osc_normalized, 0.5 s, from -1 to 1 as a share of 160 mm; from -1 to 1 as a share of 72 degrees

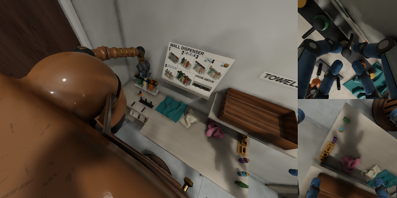R 486 -454 469, 0 0 -100, 0 100 0, 195, tips 0 -110 179, 109 0 179, 0 109 179, -109 0 179. L 652 680 249, 21 4 -98, 93 31 22, 35, tips 0 28 179, 28 1 179, 1 -27 177, -27 0 178. Base. Head 45 53. Camera 87 53 945, 42 42 -80, 71 -70 0

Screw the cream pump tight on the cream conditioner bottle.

[0.003, -0.001, -0.001, 0.000, 0.000, 0.000, -1.00, 0.000, 0.000, 0.000, 0.000, 0.000, 0.000, 0.000, 0.000, 0.000, 0.000, 0.000, 0.000, 0.000, 0.005, 0.015, -0.127, -0.023, 0.585, 0.59, 0.000, 0.009, 0.001, 0.004, -0.006, 0.000, -0.006, -0.014, 0.006, 0.000, 0.000, 0.006, 0.000, 0.000, 0.000, 0.000, 0.000]
